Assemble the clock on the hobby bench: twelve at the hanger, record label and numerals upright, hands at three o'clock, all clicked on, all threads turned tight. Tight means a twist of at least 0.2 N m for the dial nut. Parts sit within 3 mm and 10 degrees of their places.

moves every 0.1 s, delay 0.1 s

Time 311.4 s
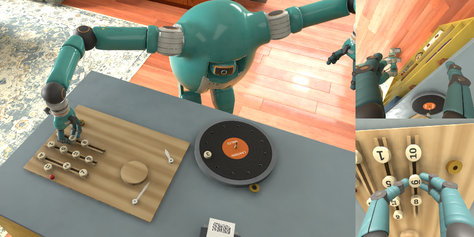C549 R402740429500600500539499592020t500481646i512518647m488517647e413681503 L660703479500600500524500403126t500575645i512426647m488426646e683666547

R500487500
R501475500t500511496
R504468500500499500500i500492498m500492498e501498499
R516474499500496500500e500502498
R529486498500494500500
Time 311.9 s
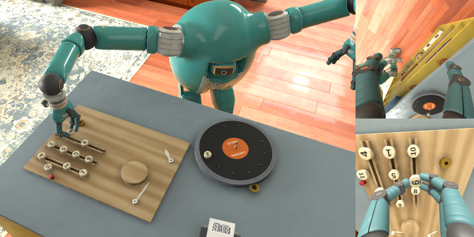C549 R404729429500600500538500593018t500483645i512518646m488517646e413680503 L660704480500600501524501403126t500575645i512426647m488426646e683667546

R545494498500492500500
R557499499500492500500
R564499499500492499500e501499492
R566500500500491499500e502498487
R566500501500491499500e503495483
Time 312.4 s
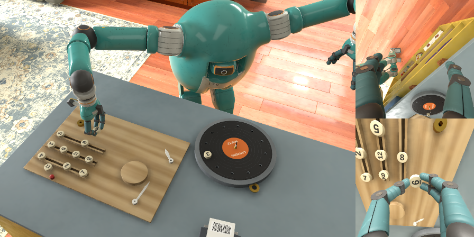C549 R431726429500600500524500597018t500483645i512518647m488517647e413679501 L660703480500600501524500403126t500575645i512426647m488426646e683667547

R566500502500492499500e505491478
R566500503500492499500e507489473
R566500504500491499500
R565500505500491499500
R565500506501492499500
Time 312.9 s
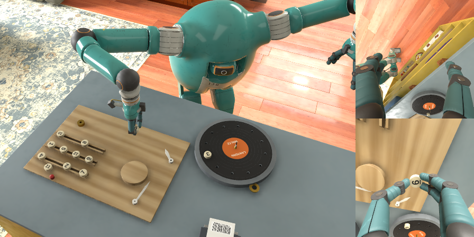C549 R467726430500600499508501600018t500483645i512518647m488517647e417674488 L660703479500600500524500403126t500575645i512426647m488426646e683667546

R565500507501492500500
R565500508500491500500
R564500510500491499500e534477458
R564499511500492499500e541476459
R564499511500492499500t500509497i500491497m500492497e547477460
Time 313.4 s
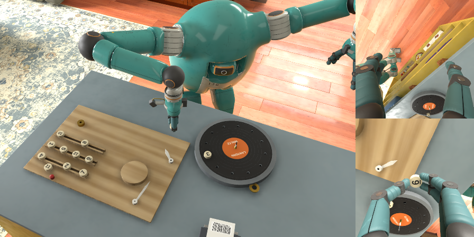C549 R502726435499600500492500600018t500483645i512518647m488517647e431662465 L660703479500600500524500403126t500575645i512426647m488426646e683667546

R565500512500491499500e552480462
R565500513500491499500e557482466
R563500514500492499500e559485472
R557501513500492499500e555489478
R547503512500492499500e547494484
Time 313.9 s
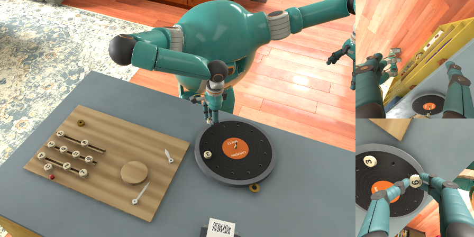C549 R536726442499600499477500597018t500482645i512517647m488517646e461651446 L660703479500600501524501403126t500575645i512426647m488426646e683667546

R531507508500494499500e532499490
R515509504500496499500
R505510501
R501510500
R500510500
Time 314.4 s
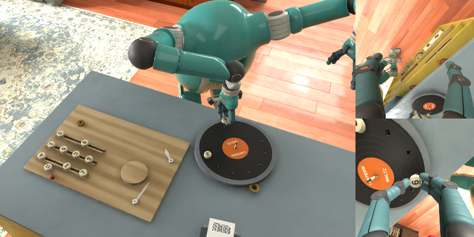C549 R548730445500600499469501595018t500482645i512517647m488517646e476651440 L660703479500600500524500403126t500575645i512426647m488426646e683667546

R500508500
R500506500
hold
R499501500
hold
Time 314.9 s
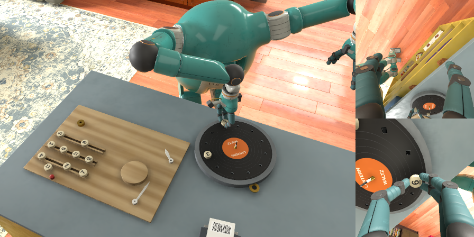C549 R548734445500600499469501595018t500482645i512517647m488517646e477652439 L660703479500600500524500403126t500575645i512426647m488426646e683667546

R500500500
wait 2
R500503500501501501500
R500507500501503501500
R500508500501503500500
R500507500
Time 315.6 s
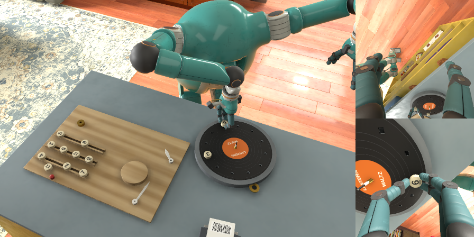C549 R548736445499600500471499596018t500482645i512517647m488517646e478653439 L660703479500600500524500403126t500575645i512426647m488426646e683667546

R500505499
R500505500
hold
hold
hold
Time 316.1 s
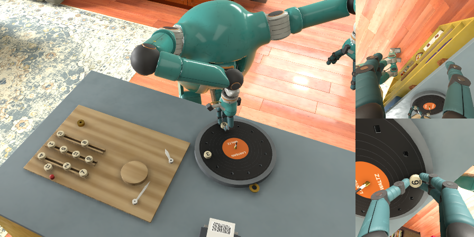C549 R548738445500600501472499596017t500482645i512517646m488517646e478655438 L660703479500600500524500403126t500575645i512426647m488426646e683667546

Rt500507498i500494498m500494498
Rt500502499i500498499m500498499
Rt500499500i500501500m500501500
Rt500498500i500502500m500502500
Rt500497500i500503500m500503500
Rt500497500i500503500m500503500
hold
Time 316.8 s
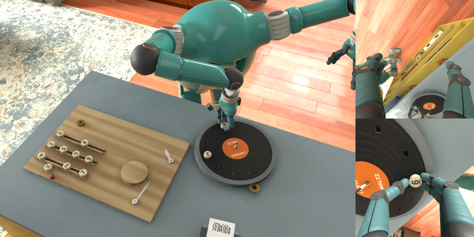C549 R548738445500600501472499596022t500479645i512519647m488519646e478655438 L660703479500600500524500403126t500575645i512426647m488426646e683667546

Ri500502500m500502500
R500499500t500499500m500502500
R500494500499500500500
R500488499497500499500
R501489494495500499500
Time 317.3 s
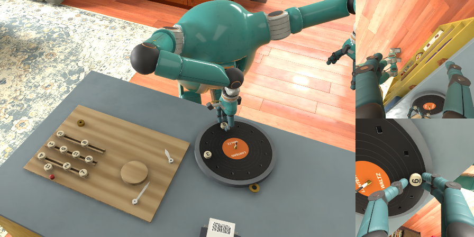C549 R548736445500600500472500596028t500477646i512522647m488522646e478654438 L660703479500600500524500403126t500575645i512426647m488426646e683667546

R503493489494500499500
R504498489495500499500
R502503492497500499500
R498509497498500499500
R495513501e499502499
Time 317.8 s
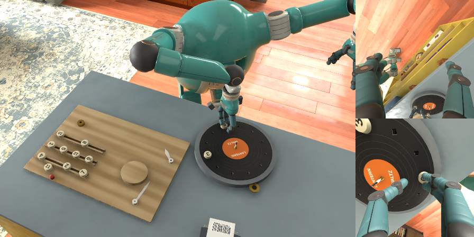C549 R549734440502600492472509596028t500477646i512522646m488522646e477652439 L660703479500600500524500403126t500575645i512426647m488426646e683667546

R494516503i500501501
R493518501i500504502m500503502
R493517500m500506504
Ri500509505m500508505
Ri500511506m500510506
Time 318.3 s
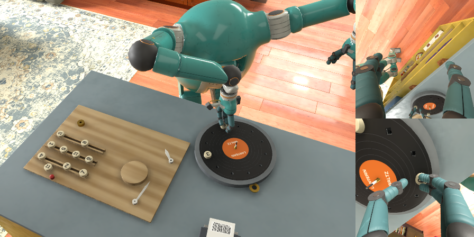C549 R548736442504600491472509596022t500477646i512515643m488516643e476653439 L660703480500600500524500403126t500575645i512426647m488426646e683666547

Ri500513506m500512506
R495514497i500515507m500514507
R497508499i500516507m500515507
R500501501i500517506m500516506
R500496502i500517505m500516505
R498490503500499501500i500516504m500515504
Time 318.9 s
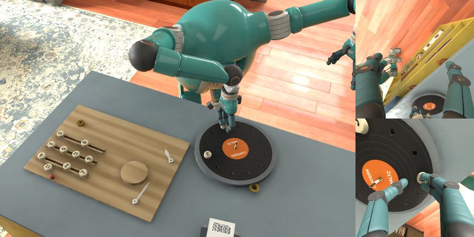C549 R549734441503600491472509596028t500477646i512522648m488522648e477652439 L660704479500600501524501403126t500575645i512426647m488426646e683667546

R493482500500497501500
R485477496500495501500i500495498m500495498
R469484491501493501500i500490497m500490497
R454494487501491502500i500490497m500491497e453506516
R444500484501490502500m500495498e447511521
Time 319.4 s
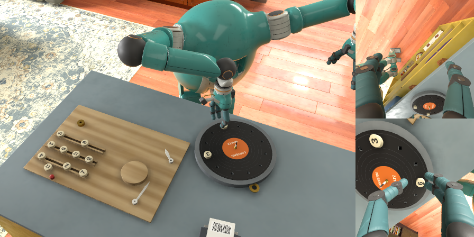C549 R539726439502600492464508593032t500477646i512527648m488526648e468650443 L660703479500600500524500403126t500575645i512426647m488426646e683667547

R439500483501489502500i500497499e445515526
R437500483501490503500e447516530
R437501483500490503500
R438501482500490503500
R438500482500489503500
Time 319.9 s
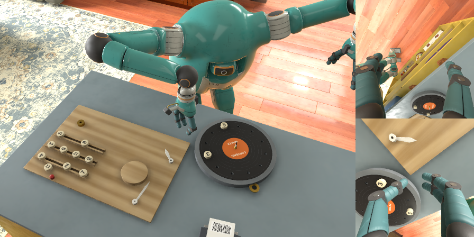C549 R506726430499600494447505584029t500477646i512523647m488523647e439659458 L660703479500600500524500403126t500575645i512426647m488426646e683667546

R438500482500489503500
R438500483500490503500
R438500483500490503500
R438500482500489503500
R438501482500489503500
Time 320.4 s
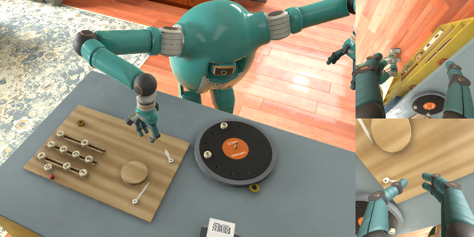C549 R472726421496600494432502573029t500477646i512523647m488523647e423668476 L660703480500600500524500403126t500575645i512426647m488426646e683667546

R438501483500490503500
R438500483500490503500e493508514
R438500482500489503500e495508509
R438500482499489503500
R438500482499490503500
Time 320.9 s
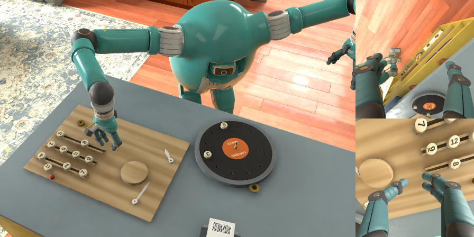C549 R438726411494600494419499558029t500477646i512523647m488523647e418673485 L660703479500600500524500403126t500575645i512426647m488426646e683667546

R437500483499490503500
R438500482499489503500
R438500482499489503500
R440501482499489503500
R447503484499490503500
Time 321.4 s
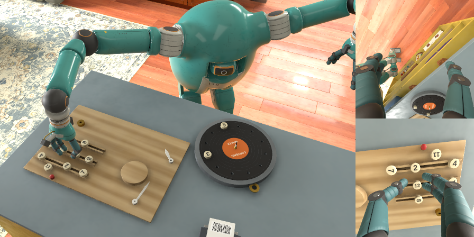C549 R405727402492599491409496542029t500477646i512523647m488523647e419671482 L660703479500600500524500403126t500575645i512426647m488426646e683667546

R458506487499490502500
R474512491499492502500
R487517495499495502500
R496515497
R499510499
